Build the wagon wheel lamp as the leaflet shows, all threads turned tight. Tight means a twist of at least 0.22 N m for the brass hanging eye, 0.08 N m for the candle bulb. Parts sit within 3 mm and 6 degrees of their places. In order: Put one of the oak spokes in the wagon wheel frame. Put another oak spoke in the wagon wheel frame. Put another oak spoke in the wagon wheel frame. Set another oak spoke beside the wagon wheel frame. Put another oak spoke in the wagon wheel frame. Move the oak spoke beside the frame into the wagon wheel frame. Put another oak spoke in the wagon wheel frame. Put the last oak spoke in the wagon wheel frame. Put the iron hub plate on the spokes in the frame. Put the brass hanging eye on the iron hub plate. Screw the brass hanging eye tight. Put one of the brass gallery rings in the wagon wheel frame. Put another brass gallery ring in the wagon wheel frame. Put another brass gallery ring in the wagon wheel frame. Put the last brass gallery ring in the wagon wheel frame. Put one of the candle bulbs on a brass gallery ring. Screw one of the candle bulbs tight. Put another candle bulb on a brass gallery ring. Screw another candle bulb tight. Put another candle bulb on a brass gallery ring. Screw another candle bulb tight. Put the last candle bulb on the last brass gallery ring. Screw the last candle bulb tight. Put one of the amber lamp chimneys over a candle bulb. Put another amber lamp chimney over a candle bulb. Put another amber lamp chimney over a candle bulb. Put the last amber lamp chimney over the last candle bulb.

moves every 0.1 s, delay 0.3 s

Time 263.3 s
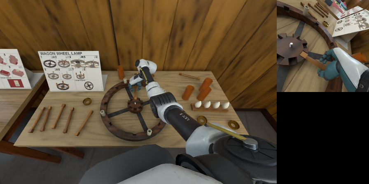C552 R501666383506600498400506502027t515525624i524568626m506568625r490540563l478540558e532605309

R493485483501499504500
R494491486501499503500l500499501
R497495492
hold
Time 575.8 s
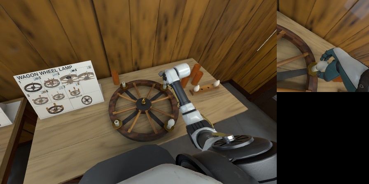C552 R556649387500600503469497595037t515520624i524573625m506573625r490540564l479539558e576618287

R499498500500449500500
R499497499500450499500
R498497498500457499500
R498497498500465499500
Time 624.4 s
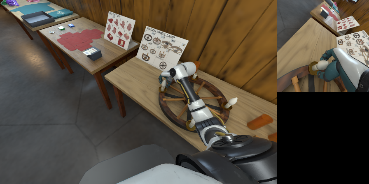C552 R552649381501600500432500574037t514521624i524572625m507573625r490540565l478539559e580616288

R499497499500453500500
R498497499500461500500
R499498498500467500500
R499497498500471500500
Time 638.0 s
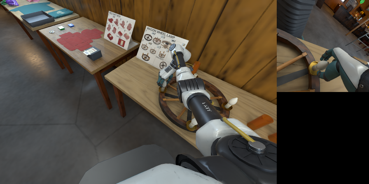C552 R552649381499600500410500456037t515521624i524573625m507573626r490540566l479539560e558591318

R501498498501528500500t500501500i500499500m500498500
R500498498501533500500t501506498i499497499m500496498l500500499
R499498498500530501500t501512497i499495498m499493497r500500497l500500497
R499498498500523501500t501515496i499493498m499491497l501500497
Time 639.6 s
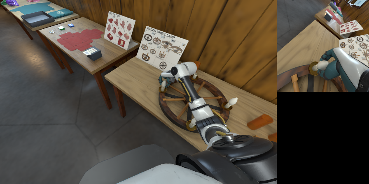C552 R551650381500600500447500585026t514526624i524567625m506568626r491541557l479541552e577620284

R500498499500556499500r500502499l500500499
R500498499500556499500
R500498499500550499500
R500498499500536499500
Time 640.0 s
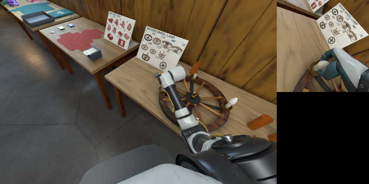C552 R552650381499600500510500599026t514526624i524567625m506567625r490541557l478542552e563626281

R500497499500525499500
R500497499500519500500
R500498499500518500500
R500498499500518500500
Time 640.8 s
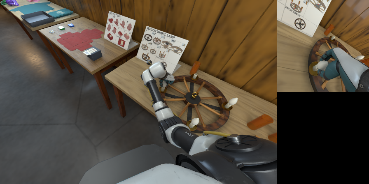C552 R552650381499600501586500551026t514526624i524567625m506567625r490543556l478541551e541622291

R500498498500546500500
R500497498499526499500
hold
R500497497500501500500
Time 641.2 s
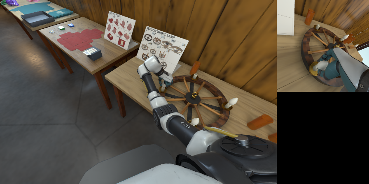C552 R552650382499600501600501492026t514526624i524566625m506567625r490543556l478541551e534612303

hold
hold
R499498498
hold
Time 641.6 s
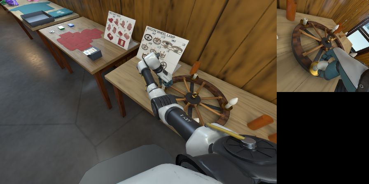C552 R552650381500600500595500469026t515526624i524566625m506567625r490543556l478541551e533606308

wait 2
R500498498500497500500t501513497i498494499m500494499
R500498498500491500500t500506499i499498500m500497500
R500498499500473500500t500499500i500501500m500501500
R500498499500454500500t499497500i501502500m500503500
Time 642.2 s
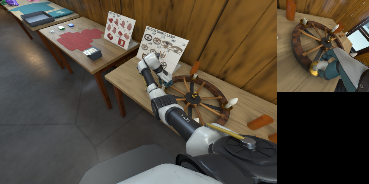C552 R552650381500600500596500470026t515526624i524567625m506567625r490543556l478541551e533606308

R499498498501444500500t500496500i501504500m500505500
R499498498501442499500t500496500i500504500m500504500
R499498499501441499500
R500498499500441499500t500499500r500499502l500499501
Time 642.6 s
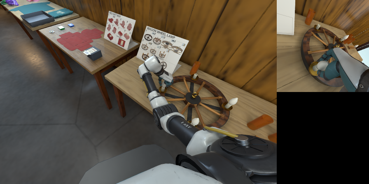C552 R552650381499600500599501512030t515523625i524568625m506569626r490543556l478541551e535614301

R499498499500442500500r500498506l501498505
R499498499500441500500i500501500r500498504l500499504
R499498499501441500500r500497504l500499503
R499498498501445501500r500498504l500500502
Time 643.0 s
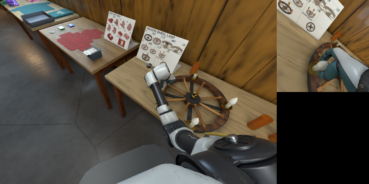C552 R552650381500600500552500586037t515520625i524572625m506572626r490542558l478540552e551626285

R499498498500464501500
R499498499500485501500l501500502
Rr500501502
Rl500500502
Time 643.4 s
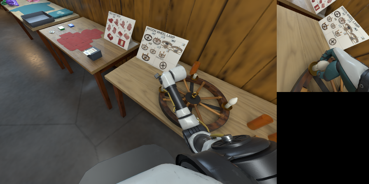C552 R552650381501600501484499599037t515520625i524573625m506572626r490539564l478540556e569624282

Rl500500502
hold
Rr500500501
R501499500
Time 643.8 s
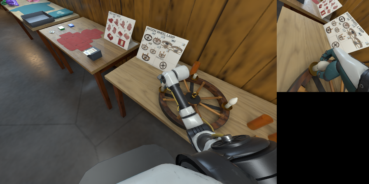C552 R552650381500600501481499598037t515520625i524573625m506572626r490540565l478540558e571623282

hold
hold
hold
R499498500500503500500t500506500i499495500m500494500
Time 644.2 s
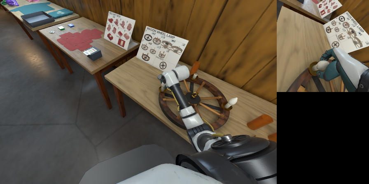C552 R552650381500600501481499598037t515520625i524573625m506572626r490540566l478539559e571623282

R499498500500509500500
R499499499500527500500t500506500i500495500m500494500
R499499499500545500500t500500499i500495500m500494499
R498499499500556500500i500499500m500494500
R498498500500558500500t501506499i499498499m500498499
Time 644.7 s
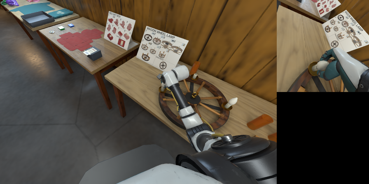C552 R552650382500600500490499600029t515523625i523569625m506567626r490540566l478539559e567625282

R499499499499559499500t502515498i499496499m500496498r500500498l501500499
R499499499499559499500t503521495i499492498m500493496r500500497l501500497
R499498499500559499500t503521494m500492496
R499498500500559499500i499492498m500491497r500500497
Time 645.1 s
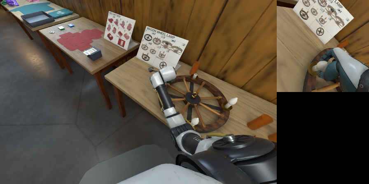C552 R552650382499600501552500585028t514523624i524567625m506565626r490540566l478540559e551626284

R500498500500558500500t504520495r500500497l500500498
R500498500500554500500t506519495i499492498m499490496l500500498
R500497499500537499500t508519495m499489496r500500497l500500498
R500497499500517499500t511519495r500500497l500501498
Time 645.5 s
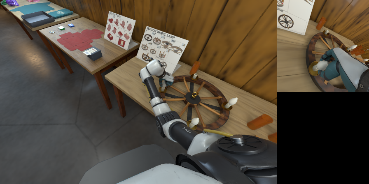C552 R552650382499600500599501512025t511526624i524566625m507566626r490540563l479540556e535614302

Rt514519496l500501498
hold
Rt515519496i498492498r500501498l500501498
R499498499500500500500
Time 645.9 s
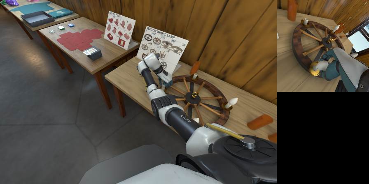C552 R552651381500600501595500470024t507527623i524565625m506566626r490540559l479540553e533606308

Rt516519495
Rt516519495r499501499
hold
R500498500t510512497i498494498m500493497r500501500
R501497500t502503500i499498500m500498500r501500500
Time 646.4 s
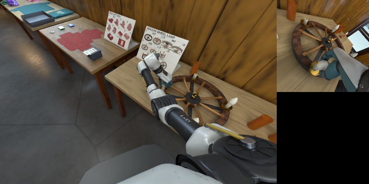C552 R552650381500600500596500471024t509527624i525566625m506565626r491541557l478541551e533606308

R501496500t495499499i500502500m500502500
R501496500t495498499i500504500m500504500r500499500
R501497500500501500500t497495499i500507499m500507499r500499501l500500501
Rt502490500i500510500m500512499r499499504l500500503
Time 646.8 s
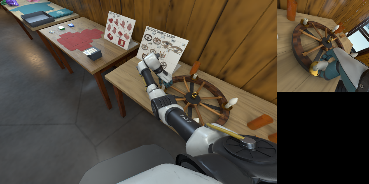C552 R552650381500600500596500470027t512524625i524567626m506566626r491541557l478541551e533606308

Rt505491500m500509499l500499503
R499498498t505495500m500505500r499500507l501498505
Rt503500500r500501504l500499503
Rr500501503l500500503
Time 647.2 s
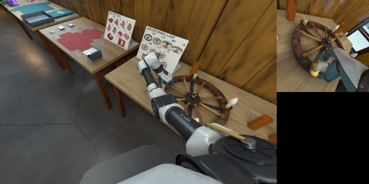C552 R552650382500600500595500470043t510518624i524575625m506576625r490540559l478541553e533605309

Rr500500502l500500502
R499497498r500500502
R499495499500498500500
R500489499500492500500t501500500r500500501l500500501
R500482499500484500500
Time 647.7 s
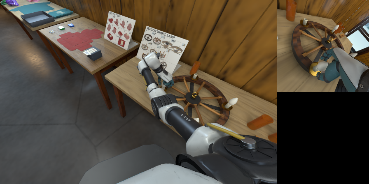C552 R552650382500600500595500470047t514516624i524578625m506578625r490541564l478540558e533605309

R500474498500477500500
R502469497500473500500l501499501
R510465496500474500500
R521467494500475500500
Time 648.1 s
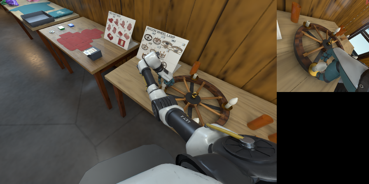C552 R552647382500600500598500480047t515516624i524578625m506578625r490540566l478540559e534608307

R531478492500474500500
R536491490500472500500
R537497490500472500500
R533500491500475500500
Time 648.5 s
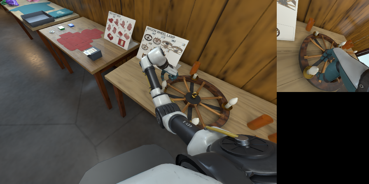C552 R558633380500600500598500520047t515516624i524578625m506578625r490540566l479539560e543616300

R526503493500480500500
R517506494500487500500
R508503497501494500500
hold
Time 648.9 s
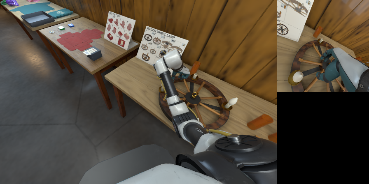C552 R572633377499600500584501554047t515516624i524578625m506578625r490540566l479539560e563620291

R499498499
hold
hold
hold
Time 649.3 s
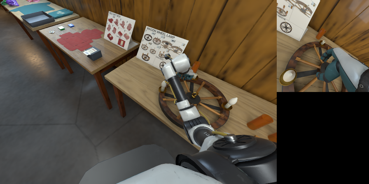C552 R575634376499600500579500561047t515516624i524578625m506578625r490540566l479539560e567620289

hold
hold
R498498499
hold
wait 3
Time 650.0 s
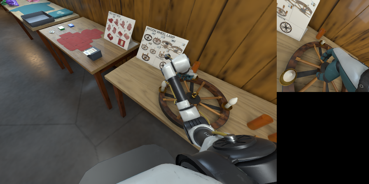C552 R575635376499600500580500560047t515516624i524578625m506578625r490540566l479539560e567620289

B497498498
B493495495
B489491492
B484488489
B480485486
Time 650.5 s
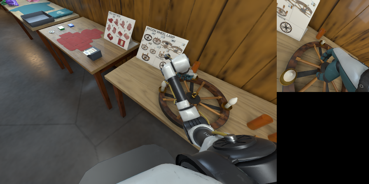C552 R575635376500600500580500560047t515516624i524578625m506578625r490540566l479539560e568620288

B476483484
R499498498 B473481481
B470479479
B468476477
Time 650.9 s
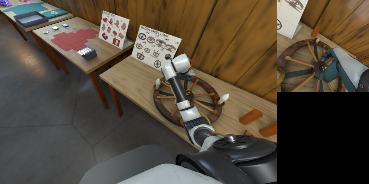C552 R576634376499600500580500560047t515516624i524578625m506578625r490540566l479539560e570620287

B465474475
B463474474
B461473473
B461472473
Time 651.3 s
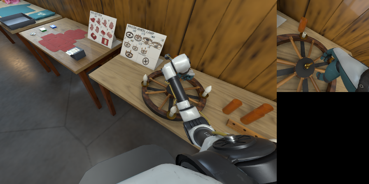C552 R576634376500600500580500560047t515516624i524578625m506578625r490540566l479539560e571620286

B460471472
B460472472
B460472472
B462473474
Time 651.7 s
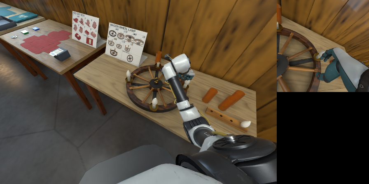C552 R575634376499600501580500560047t515516624i524578625m506578625r490540566l479539560e570621286

B464473474
B466475475
B467476477
B470478479
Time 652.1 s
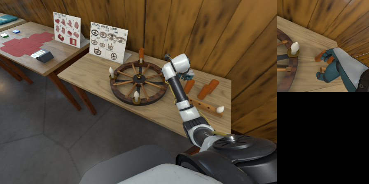C552 R575634376499600500580500560047t515516624i524578625m506578625r490540566l479539560e569621287

B474481482
B477484484
B480486486
B485489489
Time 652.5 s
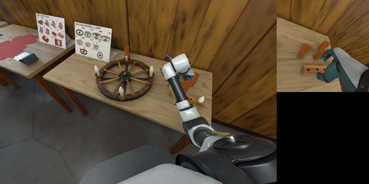C552 R575634376499600501580500560047t515516624i524578625m506578625r490540566l479539560e568621288

B489492492
B493495495
hold
hold
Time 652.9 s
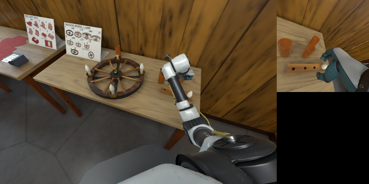C552 R575634376499600501580500560047t515516624i524578625m506578625r490540566l479539560e566621289

hold
R509506498500493500500
R520514496500485500500
R528519494500477500500
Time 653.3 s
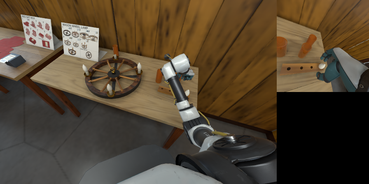C552 R575634376499600501580500560047t515516624i524578625m506578625r490540566l479539560e567621289

R529520493500472500500
R528520493500470500500
R525519494500472500500
R522516495501477500500
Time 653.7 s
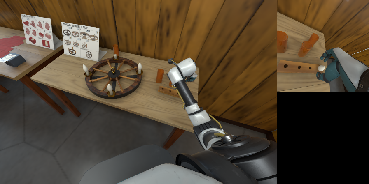C552 R582640375500600500568500573047t515516624i524578625m506578625r490540566l479539560e581619282

R518513496501484500500
R510507498501491500500
R503502499
hold
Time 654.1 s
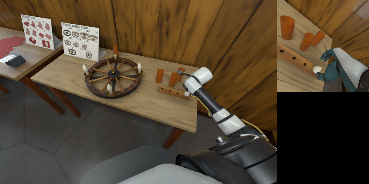C552 R593649373500600500533500594047t515516624i524578625m506578625r490540566l479539560e606603270

hold
hold
R499509500
R499519500
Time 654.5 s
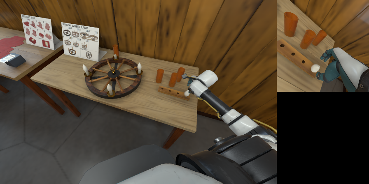C552 R595650372500600500528500596047t515516624i524578625m506578625r490540566l479539560e608602269

R499527499
R499526500500500500500
R499523500
R499517499
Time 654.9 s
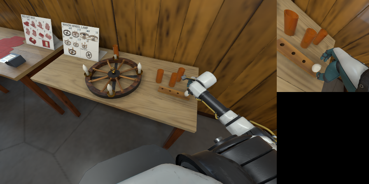C552 R595654372500600500528500596047t515516624i524578625m506578625r490540566l479539560e605605269

R499509499
hold
hold
hold
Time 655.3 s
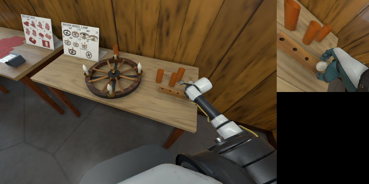C552 R595664372500600500528500596047t515516624i524578625m506578625r490540566l479539560e599611268

hold
hold
R500498500
hold
hold
R499498500
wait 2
Rt500505500i499495500m500495500
hold
Ri500495500m500495500
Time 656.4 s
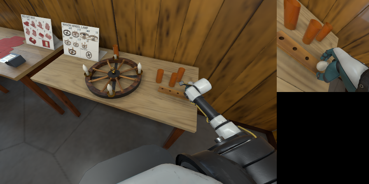C552 R595665373500600500528500596047t515516624i524578625m506578625r490540566l479539560e599612268

Rt500503500i500495500m500495500
Rt500503500i500495500m500495500
Rt500503500i500495500m500495500
Rt500503500i500495500m500495500
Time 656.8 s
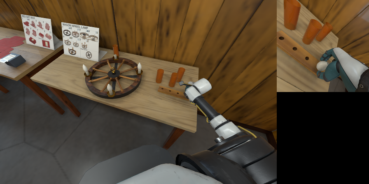C552 R595665373500600500528500596036t515521624i524572625m506572625r490540566l479539560e599612268

Rt500504500i500495500m500495500
Rt500499500i500500499m500495500
Rt500502500i500498500m500499500
Rt500507499i499496499m500499499r500500499l500500499
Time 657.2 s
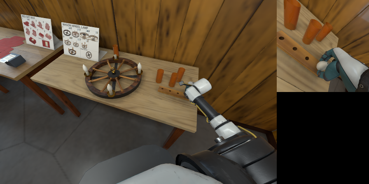C552 R595665373500600500528500596029t515522624i524567626m506567625r490540566l479539560e599612268

Rt501510498i499495499m500498498r500500497l500500497
R499490499l501500497
R499476499i500494499m500496499r500500497
R501462507500494500500r500500497l501501497
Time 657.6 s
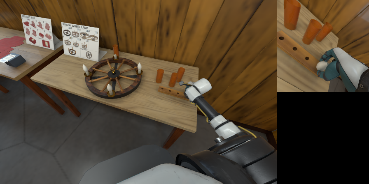C552 R595665373500600500528500596028t515523624i524566626m506566625r490540565l479539559e599612268

R504455519500484500500t500509499
R507454529499475500500r500500497
R508456534499470500500t501510498r500500497l500500498
R509459535500469500500t501512497i498493498m500495498l500500498
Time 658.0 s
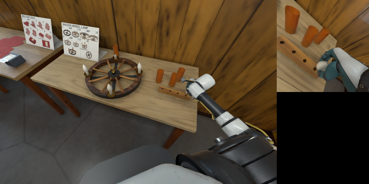C552 R596655374500600500523500597028t515523624i524566626m506566625r490540562l479539556e603607269

R508462532501471500500r500501497l500500498
R507464529501474500500l500501498
R505469525501479500500i499493498
R503474521500484500500r499501499
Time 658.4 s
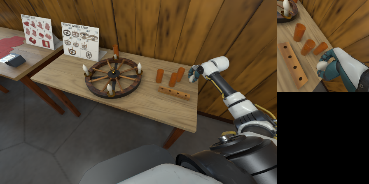C552 R600637389500600499479501598027t515523624i524566626m506565625r490540558l479540553e604595286

R501484512500491500500
Rt502512498r500501499l500501499
hold
hold
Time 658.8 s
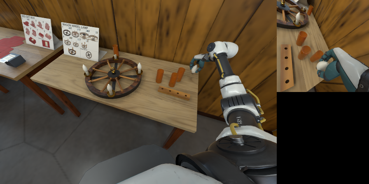C552 R602627398499600500457500591027t515523624i524566626m506565625r490541557l479541551e595591300

R499497498r499502499
hold
B504501502
B509503504
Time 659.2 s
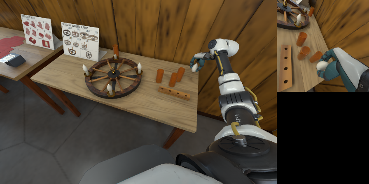C552 R602627398500600500457500590027t516523624i524566626m506565625r490542556l478542551e595591300

B514505506
B519507509
B523508511
B528510513
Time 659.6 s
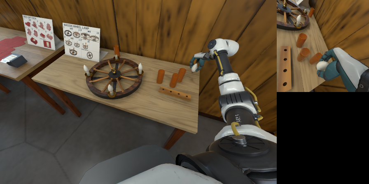C552 R601627398499600500457500590027t516523624i524566626m506565625r489543556l478542550e594591301

B532511515
B535513516
B538514518
B542515520
